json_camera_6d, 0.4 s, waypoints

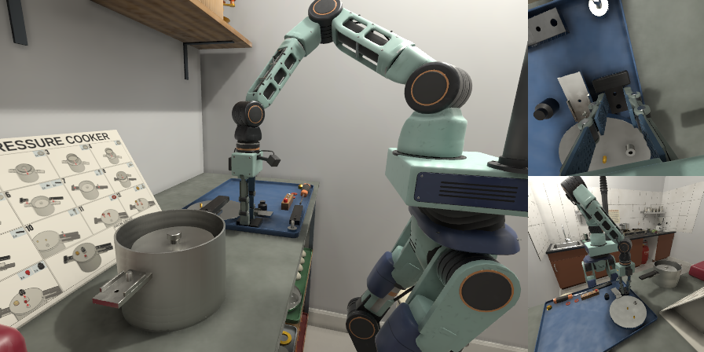R -47 111 786, -2 97 23, -27 22 -94, 29. Base. Camera 1124, 2 -97 -23
{"arm": {"position": [-0.047, 0.111, 0.786], "rotation": [0.963, 0.083, -0.255, -0.267, 0.219, -0.939], "gripper": 0.029}, "base": [0.000, 0.000, 0.000]}

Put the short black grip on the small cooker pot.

{"arm": {"position": [-0.051, 0.049, 0.757], "rotation": [0.949, 0.092, -0.302, -0.315, 0.206, -0.926], "gripper": 0.000}, "base": [0.000, 0.000, 0.000]}
